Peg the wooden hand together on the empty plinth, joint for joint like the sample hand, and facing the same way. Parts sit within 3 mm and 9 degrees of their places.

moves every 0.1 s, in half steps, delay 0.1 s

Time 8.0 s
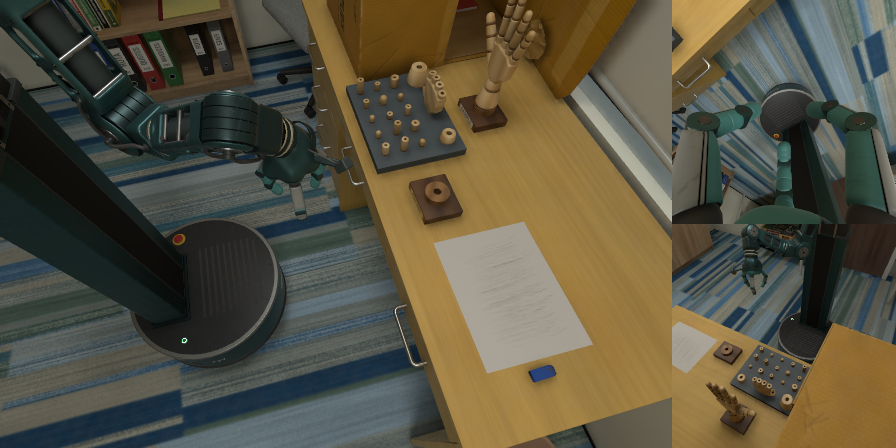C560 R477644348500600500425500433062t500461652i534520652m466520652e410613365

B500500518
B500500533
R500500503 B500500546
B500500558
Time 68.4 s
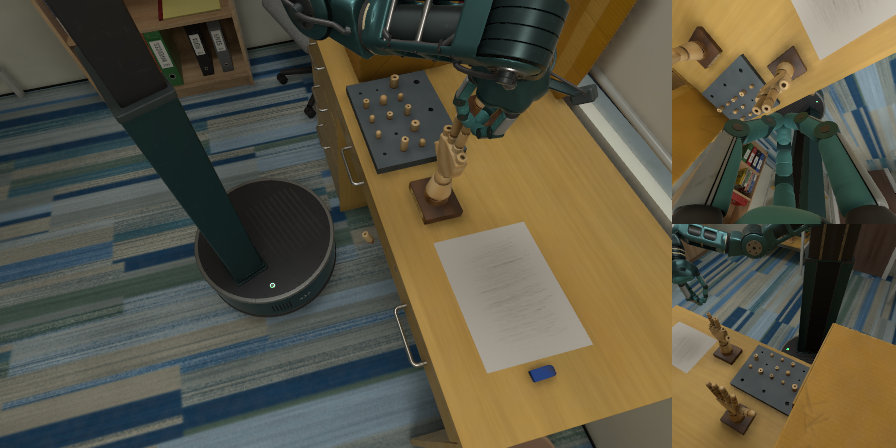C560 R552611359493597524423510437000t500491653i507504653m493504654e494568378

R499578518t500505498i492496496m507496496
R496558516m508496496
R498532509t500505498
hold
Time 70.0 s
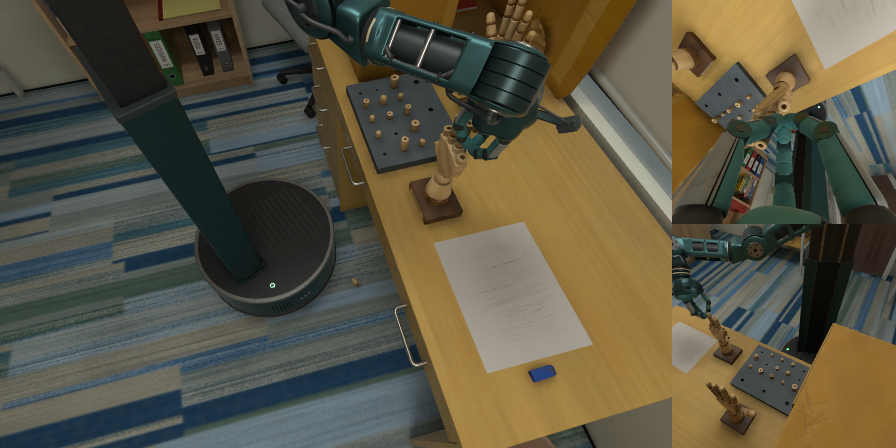C560 R554626361494597524423510438000t500492653i506504653m493504653e493572380

hold
Rt500504498
R497500492500502500500t500501498i497498497m503498497
R489502479500506500500t500490500i508505499m492505499
R480502460499512499500t500479500i520511500m480511500
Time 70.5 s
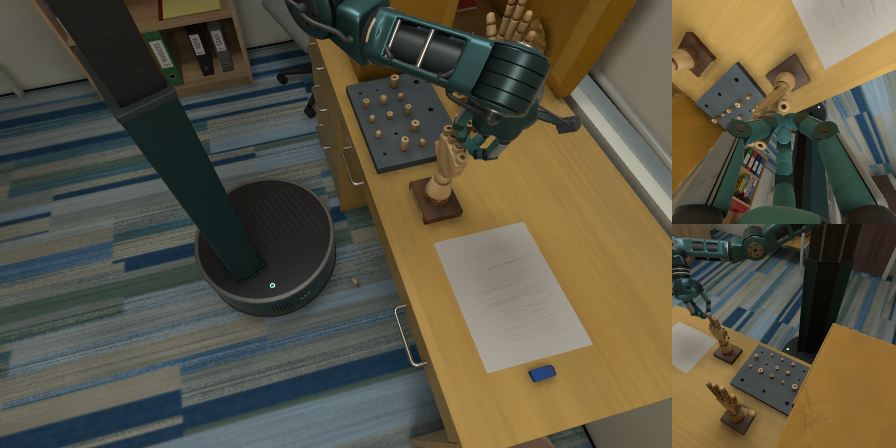C560 R553626361494597524422510438000t500492653i507504653m493504653e493571380

R468504440498518496500t500476500i523513500m477513500
R457504425498524496500
R448504414498526496500i509505500m491505500
R442504412498528496500m497502500
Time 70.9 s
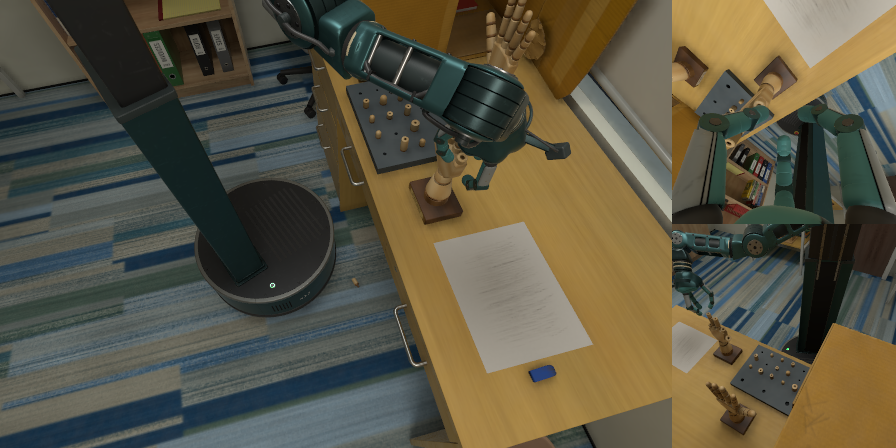C560 R548627350499597523416512448045t500469652i526515653m473515653e488573375

R438504413498528496500
R437506418497528497500
R433504419496528496500
R430506422496528496500i499500500m501500500
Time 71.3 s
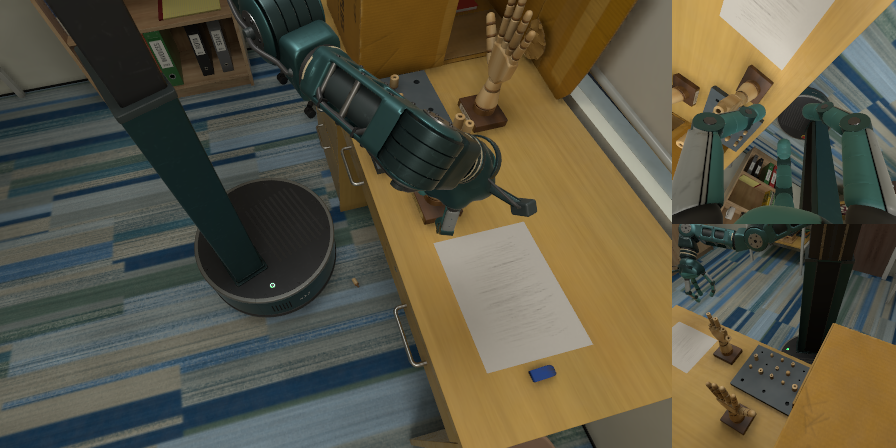C560 R536628332506597522407514465051t500466652i529517653m470517653e478573368

R426504424497528497500
R423504427497528497500
R421504430496528496500
R417506434497528497500
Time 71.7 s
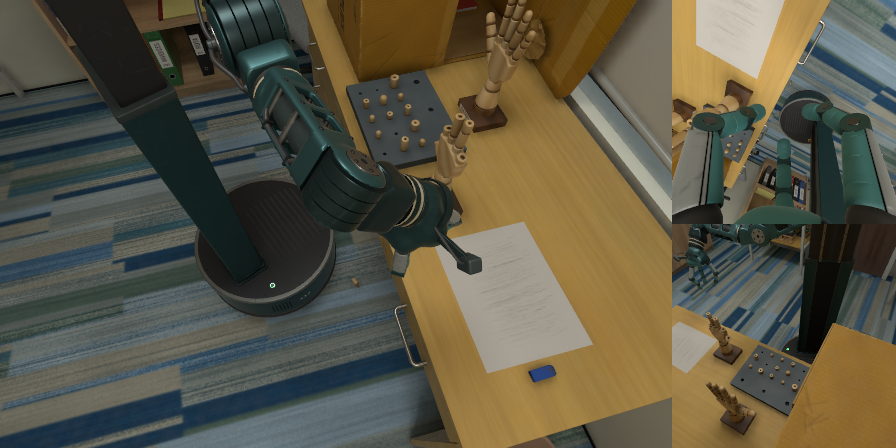C560 R521628316513598518402516484051t500466652i529517653m471517653e468574362

R417504437497526497500
R415502441496526499500
R414502446494526497500
R424502455496522499500
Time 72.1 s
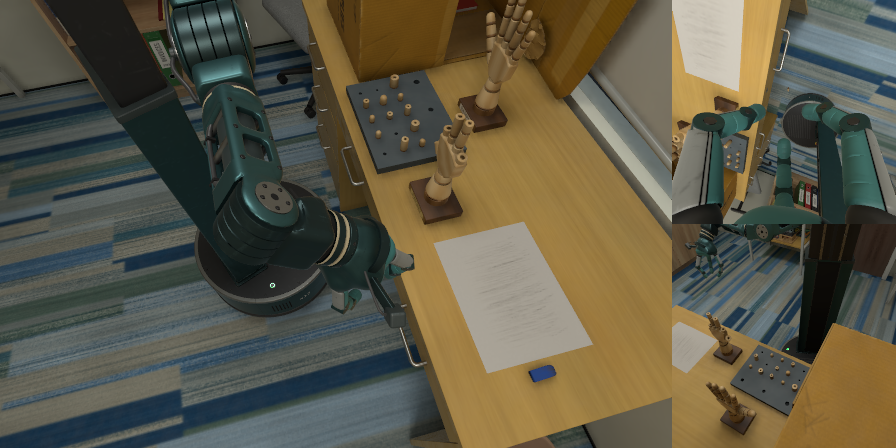C560 R504629302518598513402518503050t500466652i529517653m471517653e457575359

R441504467499518499500
R462502479499512499500
R483502492
hold
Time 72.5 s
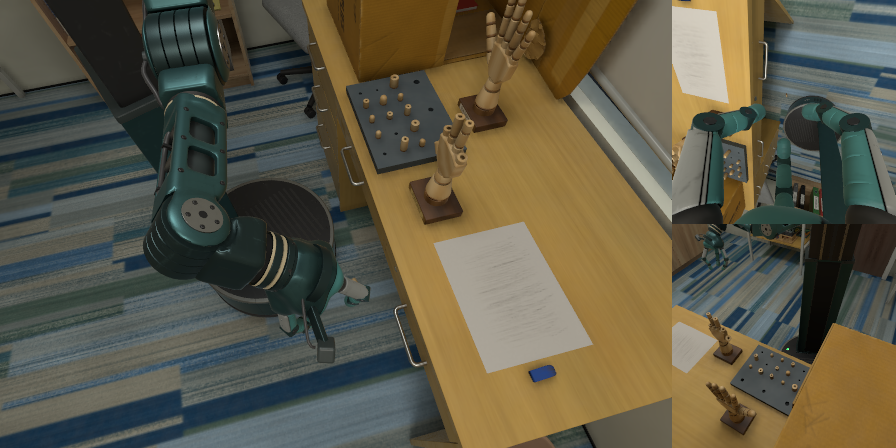C560 R491630295521597509403519516050t500466652i529517653m471517653e450576358

hold
hold
hold
B496500500
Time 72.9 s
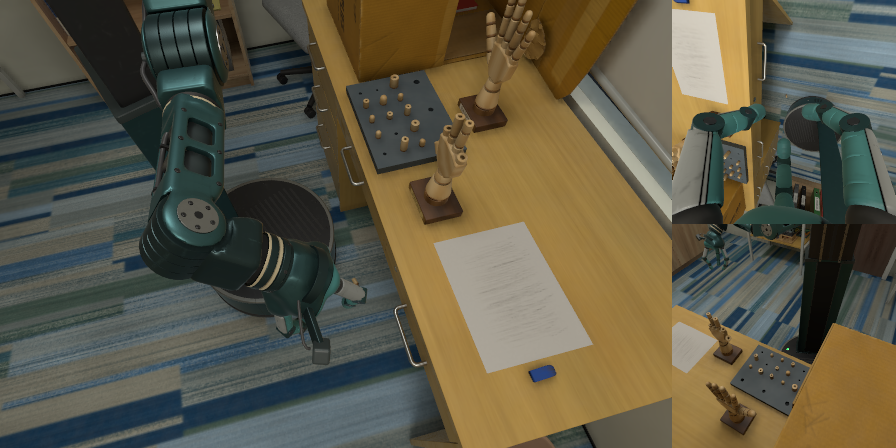C560 R491630295521597508403519516050t500466652i529517653m471517653e449576358

B484500500
B468500501
B455500502
R488500492 B446500503
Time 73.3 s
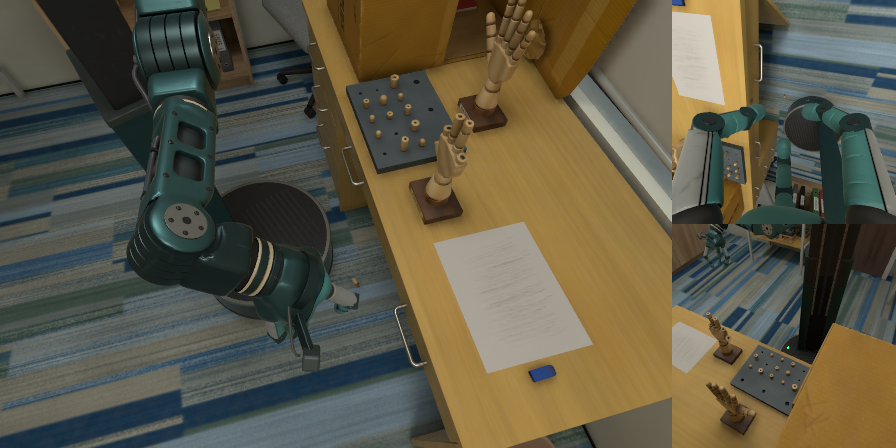C560 R487630292520598508403519516050t500466652i529517653m471517653e444576354

B444500503
B449500502
B461500502
B476500501
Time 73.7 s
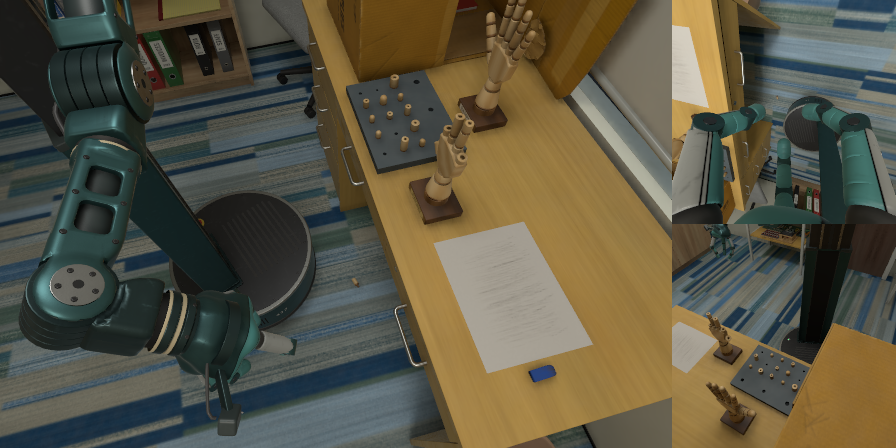C560 R467630277521597508403520516050t500466652i529517653m471517653e427576341

hold
hold
hold
hold
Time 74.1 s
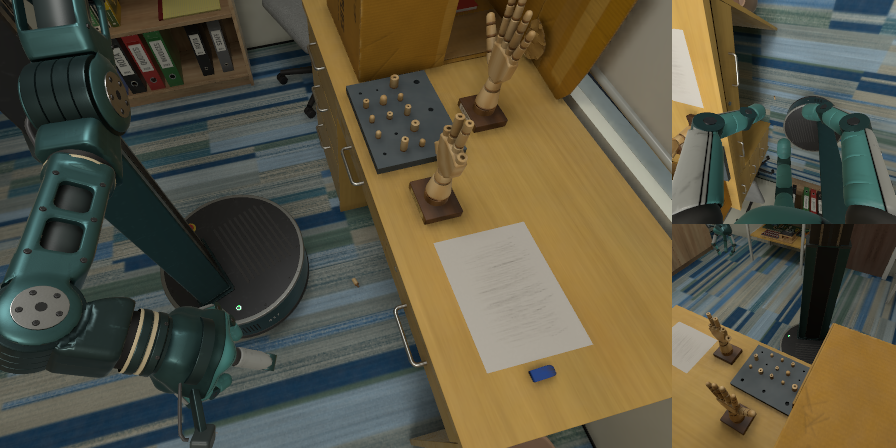C560 R464630275521597508403520515050t500466652i529517653m471517653e422576338

hold
hold
hold
hold
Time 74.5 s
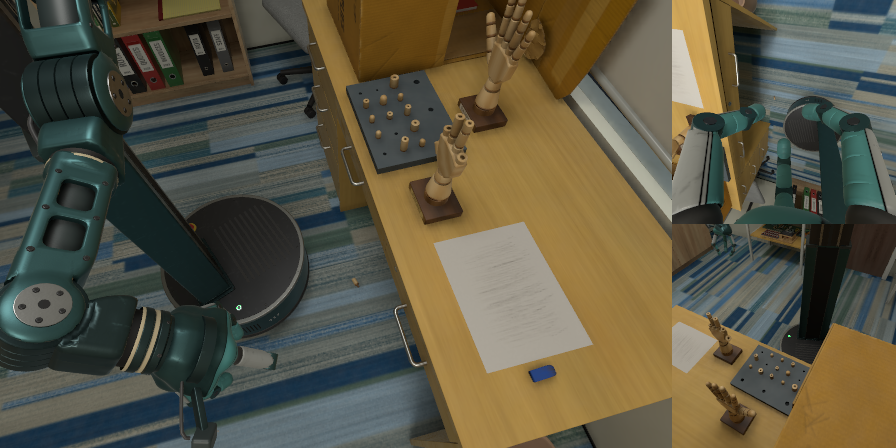C560 R463630275521597508403519516050t500466652i529517653m471517653e422576338

hold
hold
R499506499
R499512499e500512500
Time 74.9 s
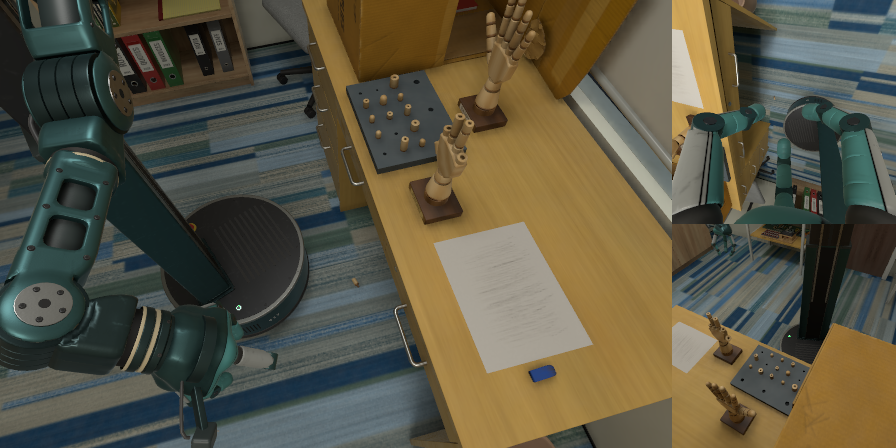C560 R464630275521597508403519516050t500466652i529517653m471517653e422576338

R500520500e500524500
R501526501e500532500
R501530501e500532500
R500538500e500538500
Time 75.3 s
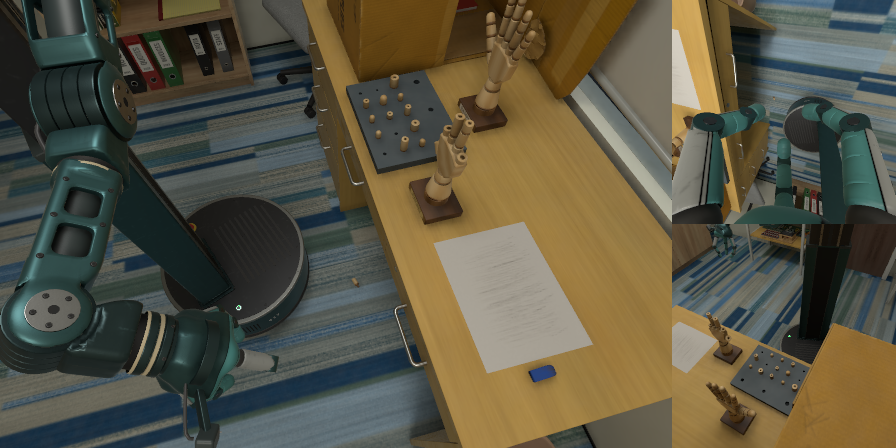C560 R463634275521597508403519516050t500466652i529517653m471517653e422580338

R499544501e500544500
R499550501e500544500
R500550500e500540500
R500548500e500540500
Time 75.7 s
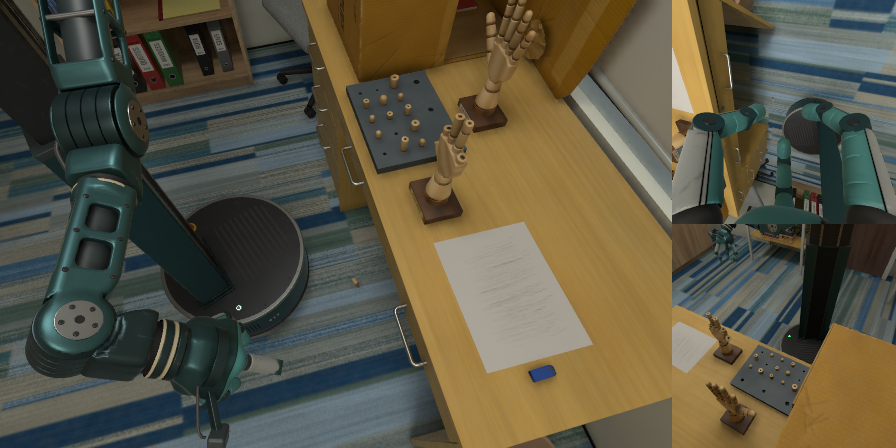C560 R463643275521597508403519516050t500466652i529517653m471517653e422588338

R500542500e500542500
R500540500e500542500
R500542500e500542500
R500542500e500542500
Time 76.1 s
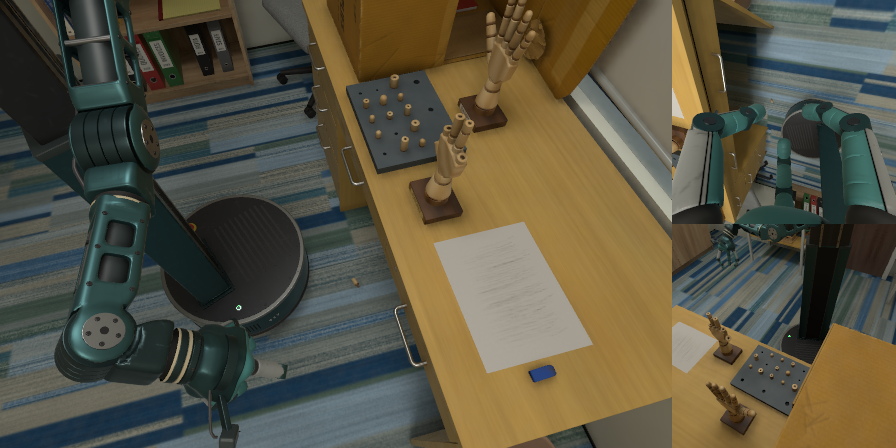C560 R463652275521597508403519516050t500466652i529517653m471517653e422597338

R500540500e500542500
R500542500e500542500
R500540500e500542500
R500540500e500542500
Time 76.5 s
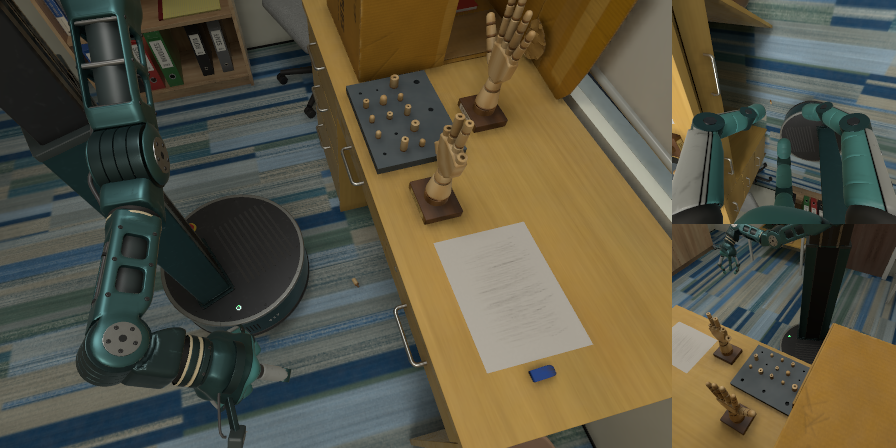C560 R463661275521597508403519516050t500466652i529517653m471517653e422605338

R500542500e500542500
R500544500e500542500
R500542500e500542500
R500540500e500542500
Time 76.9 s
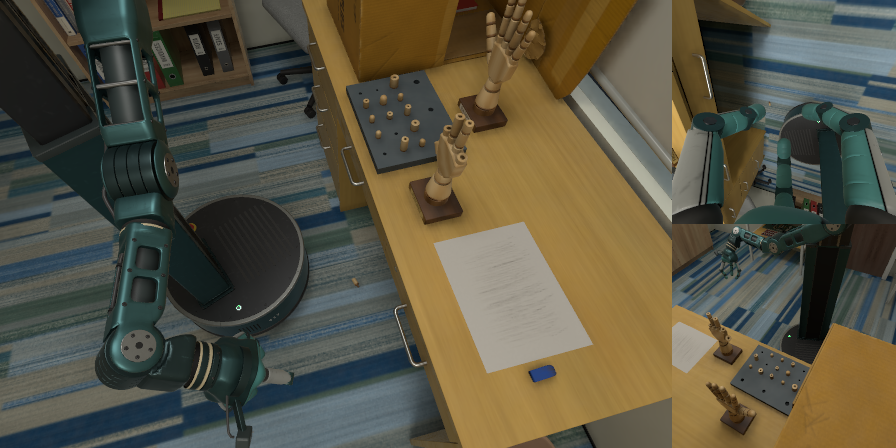C560 R463670275521597508403519516050t500466652i529517653m471517653e422614338

R500540500e500542500
R500542500e500544500
R500546500e500546500
R500544500e500546500
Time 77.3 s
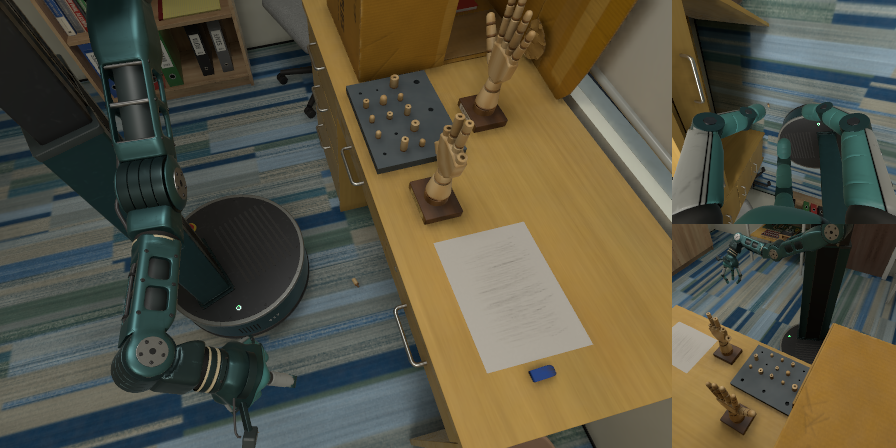C560 R463678275521597508403519516050t500466652i529517653m471517653e422623338

R500546500e500546500
R500546500e500546500
R499546501e500546500
R499542501e500544500
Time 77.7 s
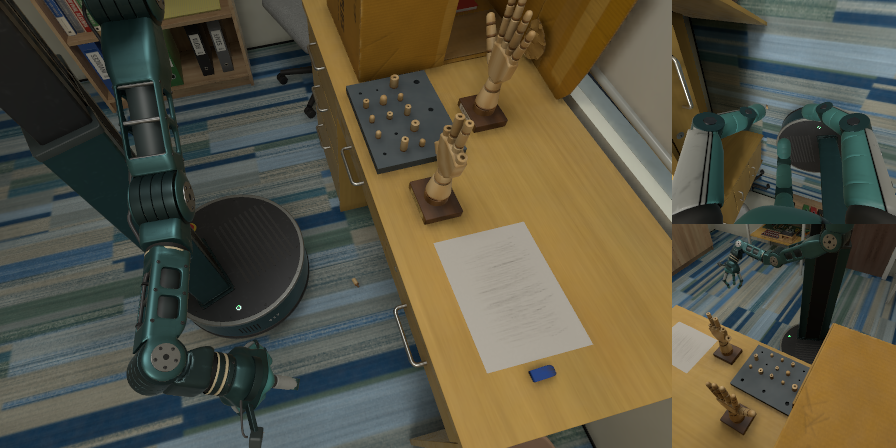C560 R463688275521597508403519516050t500466652i529517653m471517653e422632338

R500540500e500542500
R500542500e500544500
R500544500e500544500
R500544500e500544500
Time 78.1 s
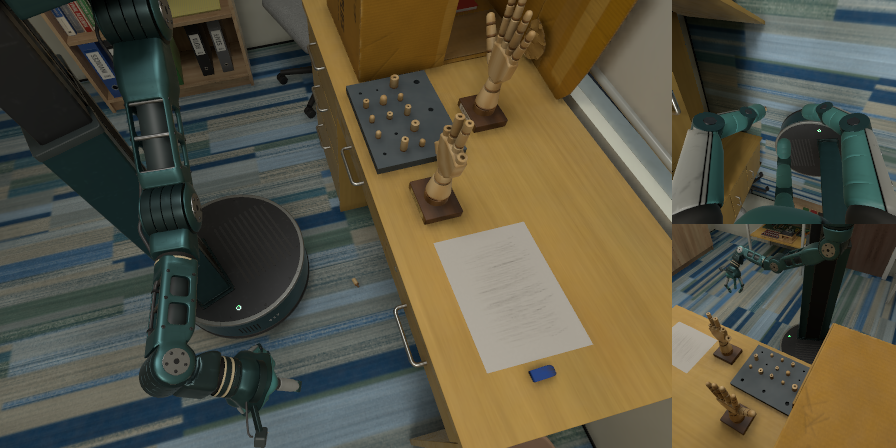C560 R463697275521597508403519516050t500466652i529517653m471517653e422641338

R500542500e500544500
R500544500e500544500
R500546500e500544500
R500546500e500544500
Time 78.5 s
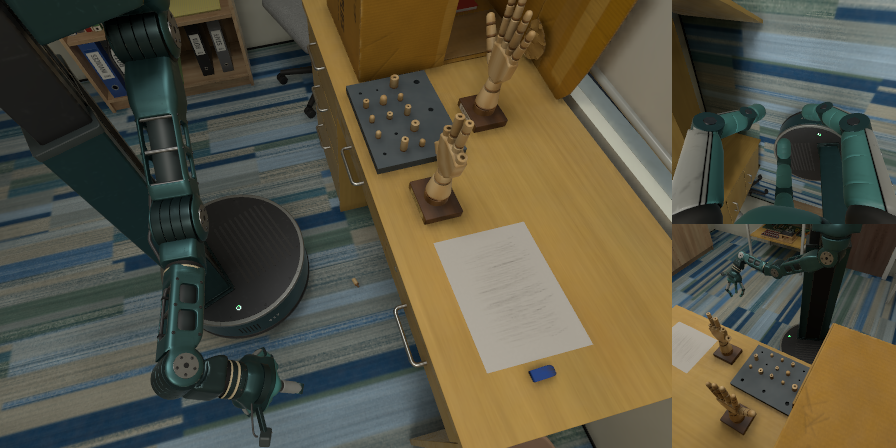C560 R463706275521597508403519516050t500466652i529517653m471517653e422651338

R500544500e500544500
R500542500e500544500
R500542500e500546500
R500544500e500548500
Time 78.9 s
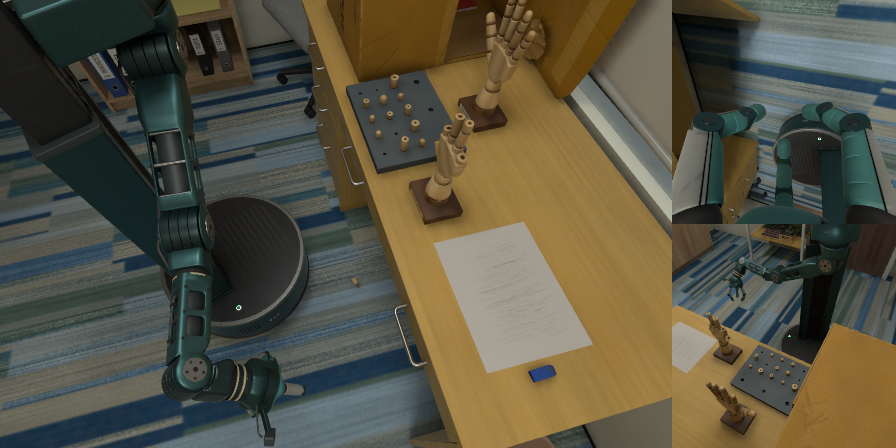C560 R463715275521597508403519516050t500466652i529517653m471517653e422660338

R499546501e500548500
R500542500e500546500
R500536500e500546500
R500530500e500540500
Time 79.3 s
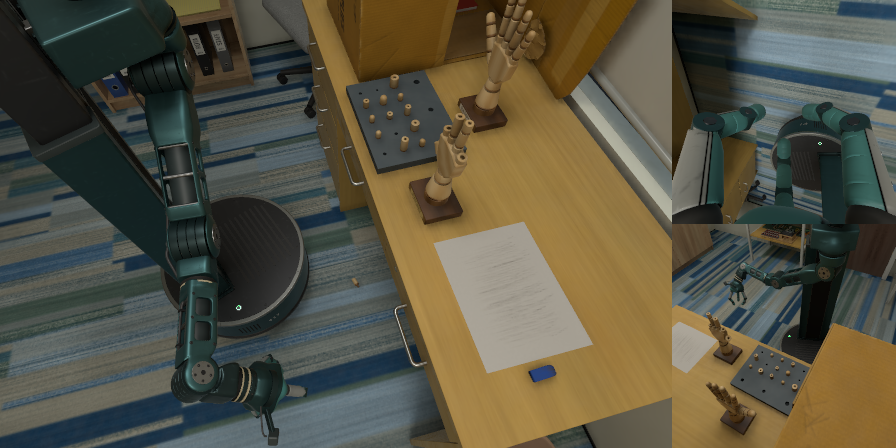C560 R463724275521597508403519516050t500466652i529517653m471517653e422669338

R500524500e500530500
R500518500e500518500
hold
hold
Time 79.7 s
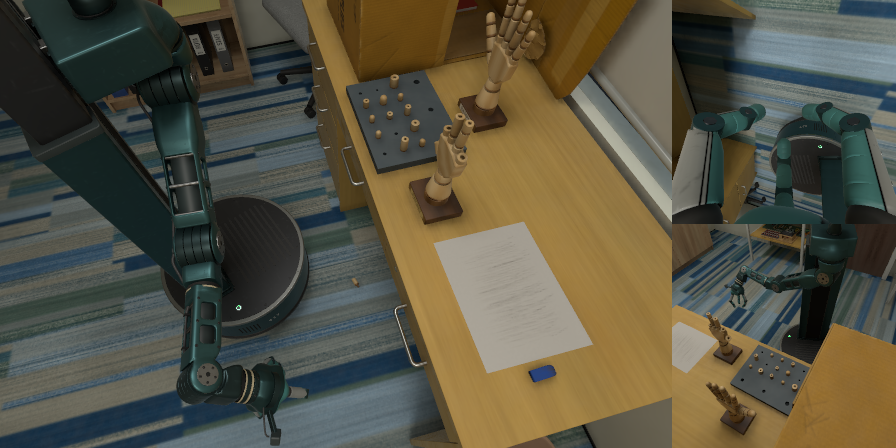C560 R463729274521597508403519516050t500466652i529517653m471517653e422676338

hold
R499504501
R499510501e500510500
R500518500e500518500
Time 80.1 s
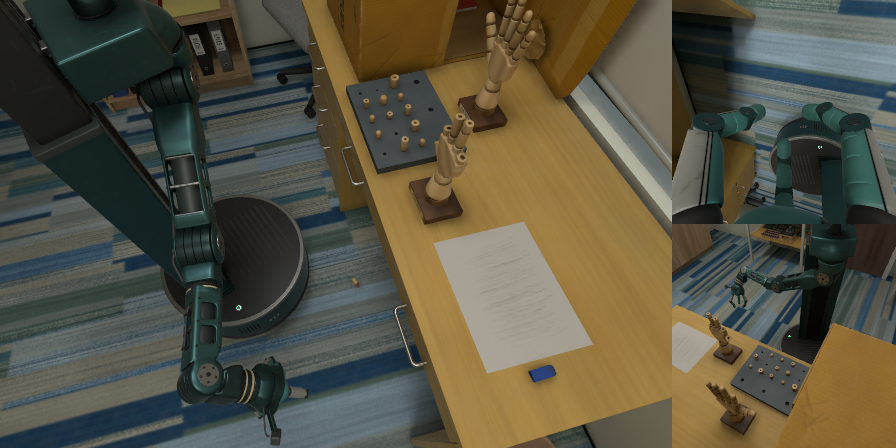C560 R463730275521597508403519516050t500466652i529517653m471517653e422676338

R500526500e500528500
R500534500e500536500
R500544500e500544500
R500552500e500546500
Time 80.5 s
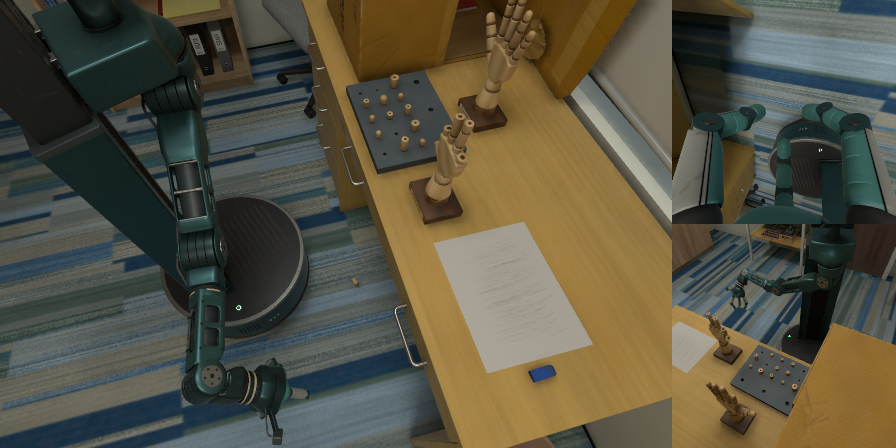C560 R463736275521597508403519516050t500466652i529517653m471517653e422681338

R500558500e500546500
R500552500e500546500
R500548500e500546500
R500544500e500546500
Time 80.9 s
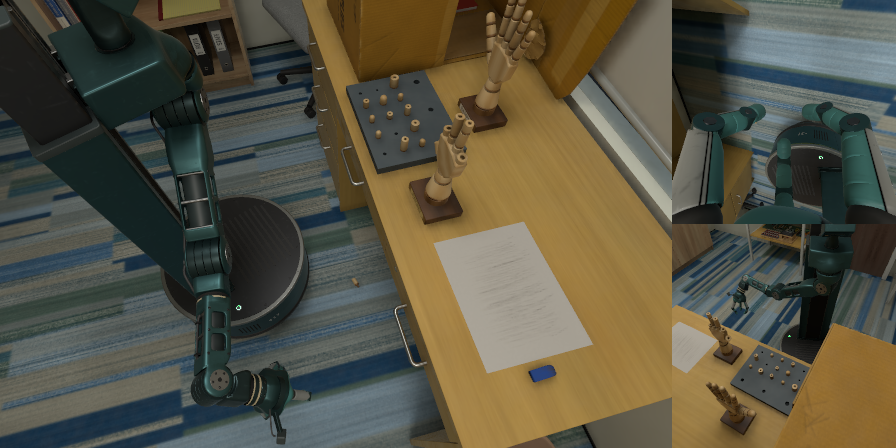C560 R463747275521597508403519516050t500466652i529517653m471517653e422691338

R500546500e500546500
R500546500e500546500
R500546500e500546500
R500546500e500546500
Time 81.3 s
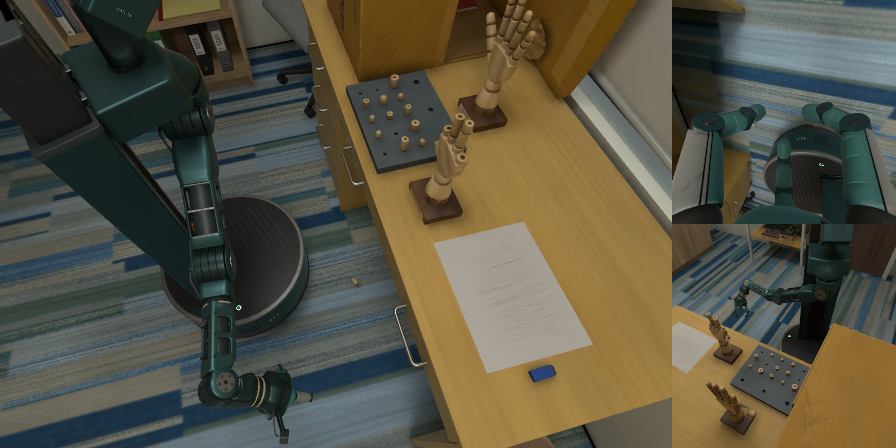C560 R463757275521597508403519516050t500466652i529517653m471517653e422700338

R500544500e500546500
R500544500e500546500
R500546500e500546500
R500548500e500546500
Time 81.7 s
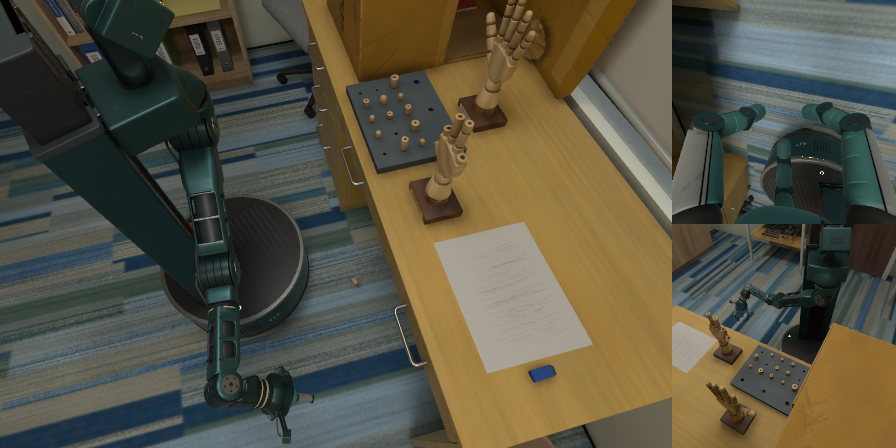C560 R463766275521597508403519516050t500466652i529517653m471517653e422710338

R500546500e500546500
R500544500e500546500
R500544500e500546500
R500546500e500546500
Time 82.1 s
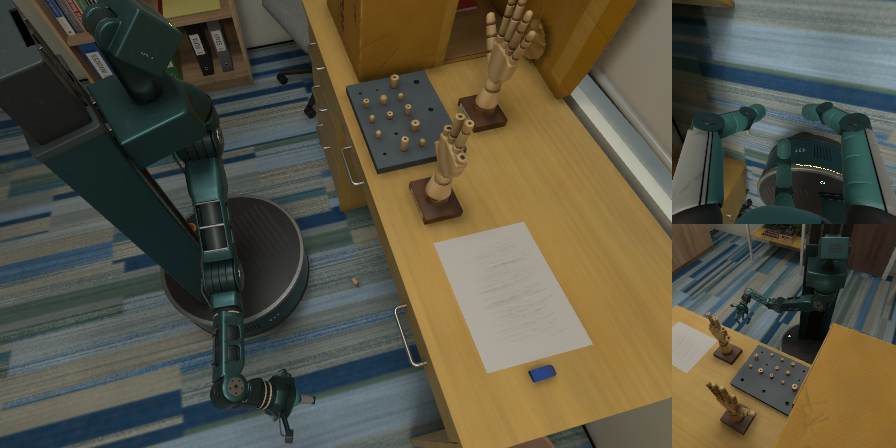C560 R463776275521597508403519516050t500466652i529517653m471517653e422719338

R500546500e500546500
R500546500e500546500
R500544500e500546500
R501544501e500548500
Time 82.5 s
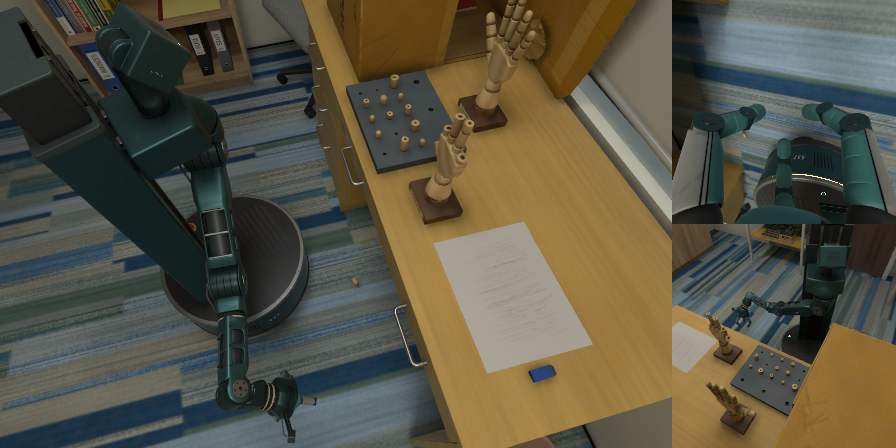C560 R463785274521597508403519516050t500466652i529517653m471517653e422729337

R500544500e500548500
R499540501e500548500
R500532500e500544500
R500522500e500530500
